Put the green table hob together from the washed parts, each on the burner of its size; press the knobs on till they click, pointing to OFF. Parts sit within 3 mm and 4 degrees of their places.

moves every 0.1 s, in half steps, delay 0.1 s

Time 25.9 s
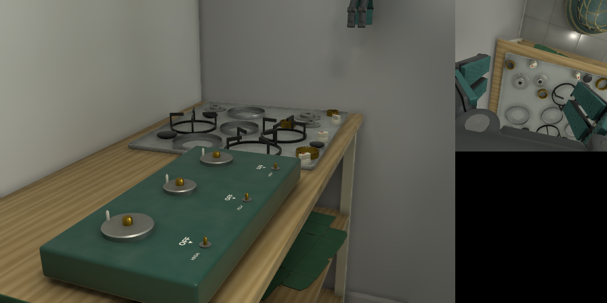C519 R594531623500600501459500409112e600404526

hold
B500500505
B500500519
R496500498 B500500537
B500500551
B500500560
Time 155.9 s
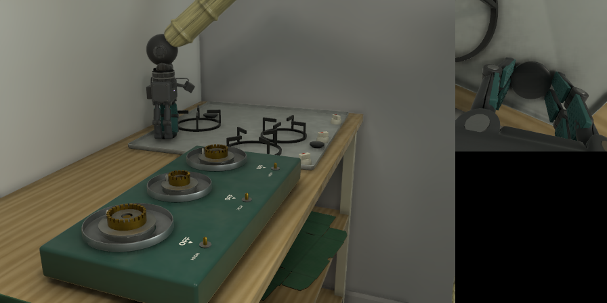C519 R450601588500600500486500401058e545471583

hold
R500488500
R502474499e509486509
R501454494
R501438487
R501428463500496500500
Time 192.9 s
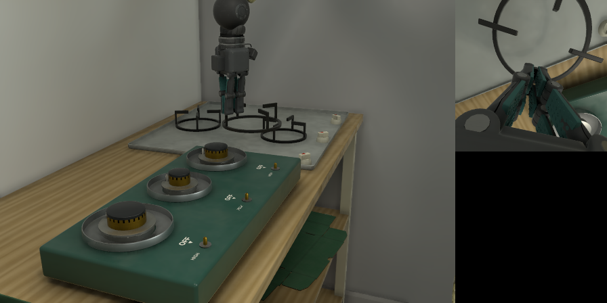C519 R499572544501600500549500413006e570429586

R469432422502502499500e489470456
R463454406500504500500
R461474397
R462486395e449498428
R459494394500502500500e446506428
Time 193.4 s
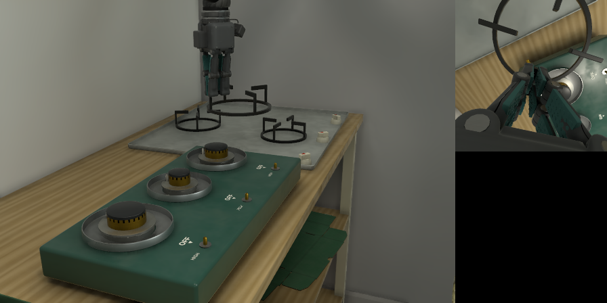C519 R489558521501600501547501412006e566422574

R460500396e447510425
R459502394500502500500e450512423
R461500393500502500500e453514423
R461498393500502500500e454516422
R462500395e459518421
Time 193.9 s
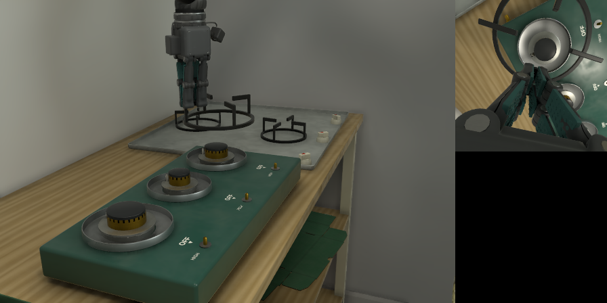C519 R478558492501600501545501411006e551424553

R460502396498502501500e462522422
R459500397e464524422
R460498399500502500500e464526422
R461500397500502500500e468530420
R460500396500504500500e469534419
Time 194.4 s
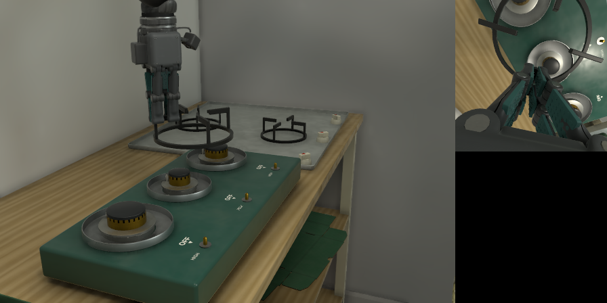C519 R466559464501600501544500410006e540430531

R460500396e472536419
R461500397500502500500e474538418
R460500396e478542417
R461500397501502502500e481546415
R463502399
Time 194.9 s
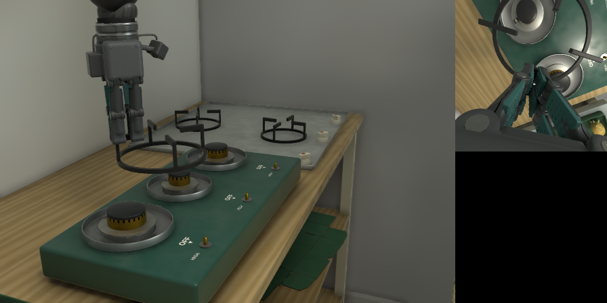C519 R455559435501600501542500409006e532441508

R463506406498502501500
R466514418498504501500
R475522437
R484528457
R492524479
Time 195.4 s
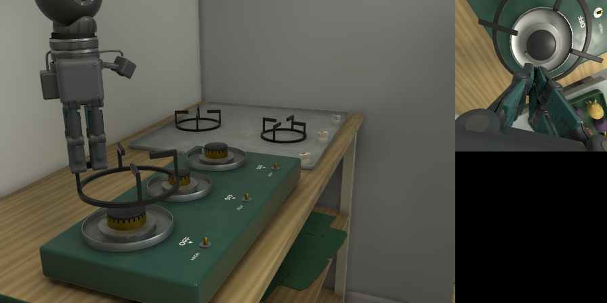C519 R447563413501600501540500408006e529455487

R495518493500502500500
R498508501
hold
hold
hold
hold
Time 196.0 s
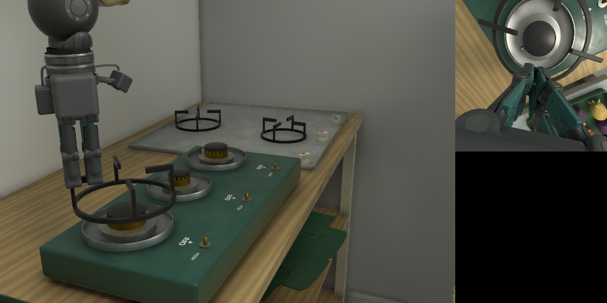C519 R446567411500600500539500408006e528460484

hold
R501498502
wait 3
R503520500e495516506
R503542500500498500500
R500546500
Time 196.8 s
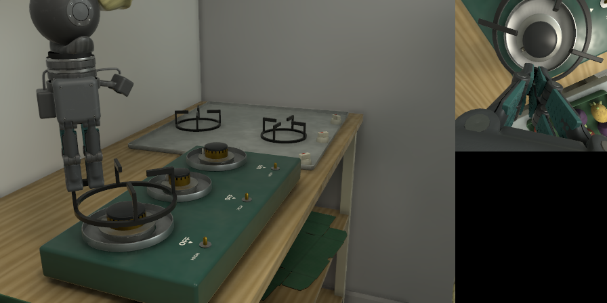C519 R446570411500600500539500408006e527461485

R500536500
R502524499
R503520500
R501514502
R500508500
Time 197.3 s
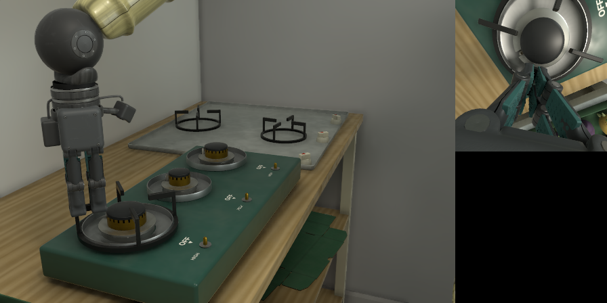C519 R446579411500600500540500408006e526467484

hold
hold
R500502500500500500511
hold
hold
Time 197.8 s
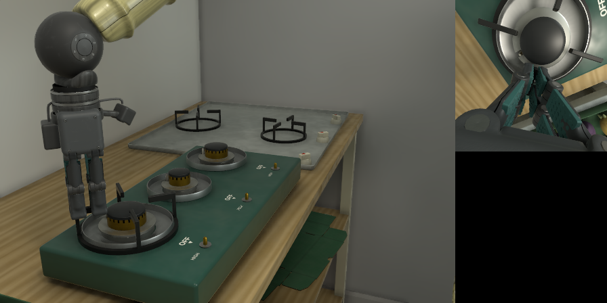C519 R446579411500600500540500408014e526468483

hold
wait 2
R500488500
R501474502
R501458509
R502450520500500500508
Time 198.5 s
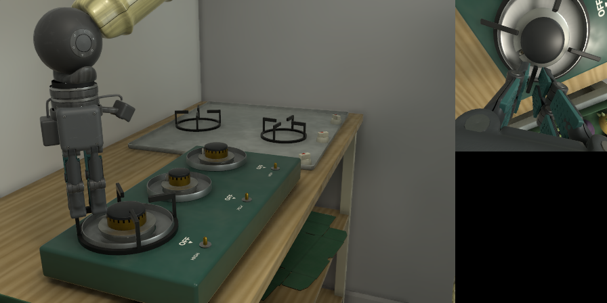C519 R446578411500600500540500408017e526466484

R503452549
R503460576500502500500e503454569
R503474598499504498500e503458584
R505488607499504498500e505462583
R506498609500504500500e507466583
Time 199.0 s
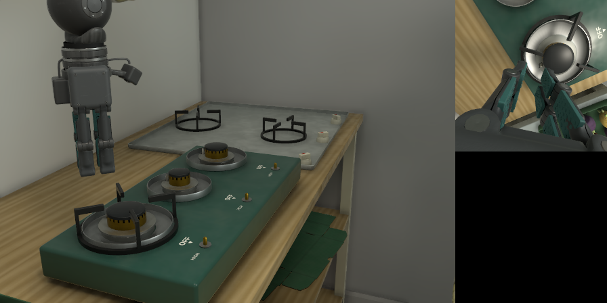C519 R447566427500600500539500408025e528454498

R506504609502506499500
R506504611502506499500
R504504613500506500500
R506504611500506500500e512484580
R506504609502504499500e512492580
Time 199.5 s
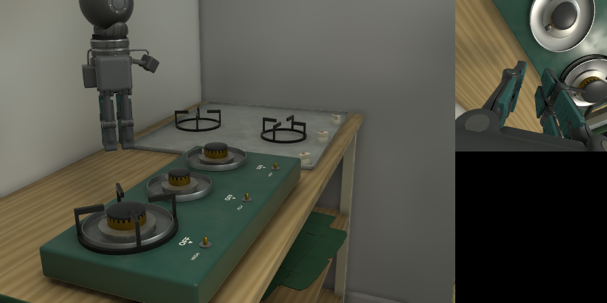C519 R448567458500600500534500406025e531446519

R504506610502504499500
R504506610500506500500
R506506609500506500500
R506504611502506499500e518498570
R504504610502504499500
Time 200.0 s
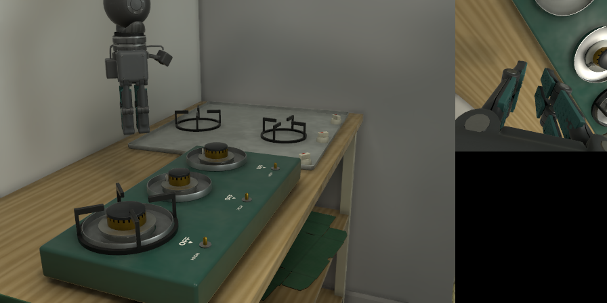C519 R450568485500600500529500404025e535443539

R504506610500504500500
R506506609500506500500
R507506610502506499500e525506566
R506504609502506499500e525510566
R506506611e525510563
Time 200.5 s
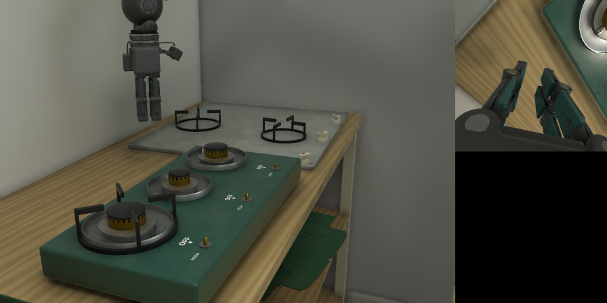C519 R452570518500600500524500403025e542443558

R506506611500504500500e526508560
R506504609500506500500e526510557
R506504609502506499500e528514556
R504506610503506500500
R504506610501506502500
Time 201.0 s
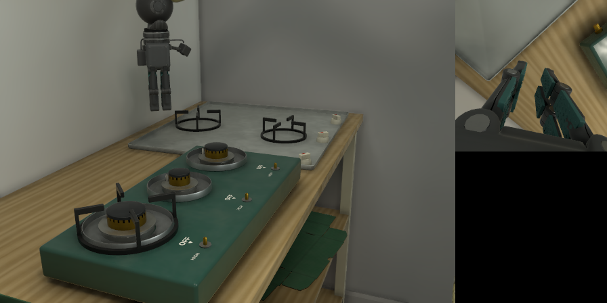C519 R453571548501600500520500402025e549446575

R504504610500506500500
R506504611e526524550
R507506610502504499500e526524547
R507506610503506500500e524524544
R505504607501506502500
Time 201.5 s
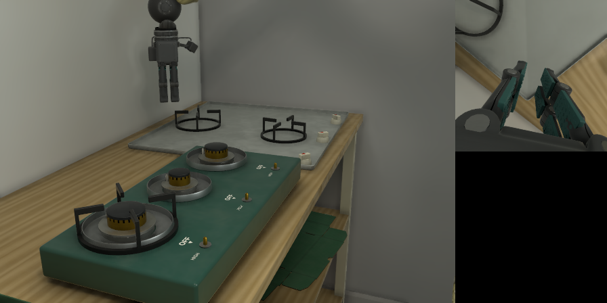C519 R455573579501600500515499401025e557452589

R506504601500506500500
R507504593502506499500
R505508580503506500500
R504510571501506502500e511526522
R503512559500504500500e508528519
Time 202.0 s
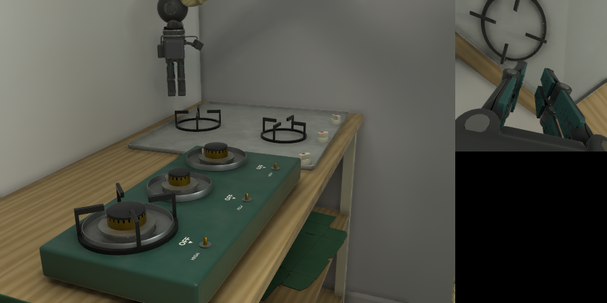C519 R457575605501600500509500400025e561458597

R503514549502504499500e502528513
R503520535502506499500e499520506
R501520522
R500516510501502502500
R501510502501502502500
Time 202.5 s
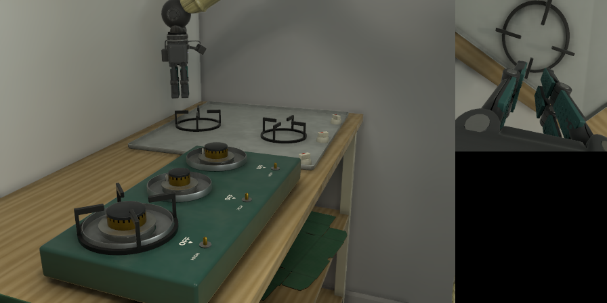C519 R457579618501600500505500400025e562465600

R502504499
hold
hold
hold
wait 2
R499498496
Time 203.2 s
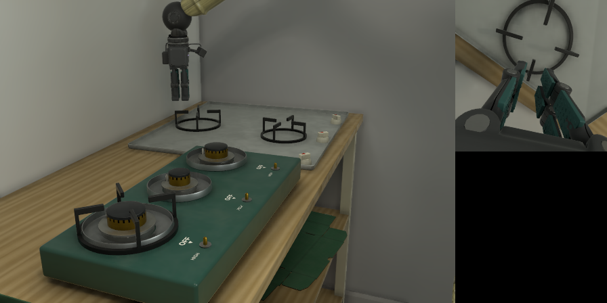C519 R457581618500600500504500400025e562466600

hold
hold
hold
R500518500
R501538502
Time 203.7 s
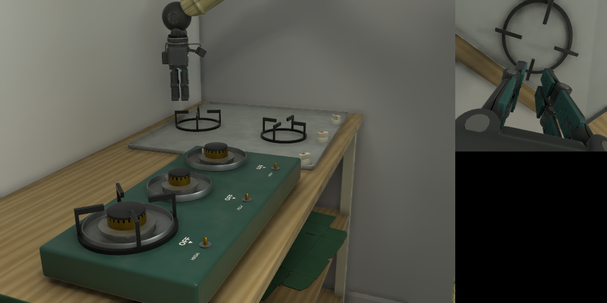C519 R457581618500600500504500400025e561466600

R501544502
R498534501
R499524498
R500518497
R502512499
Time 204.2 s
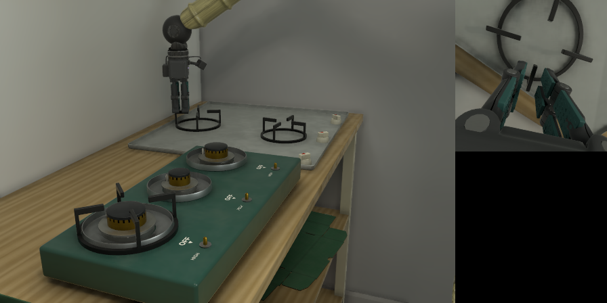C519 R457591618501600500504500400025e559472599

R502510499
hold
hold
R502498499500500500475
R502498499
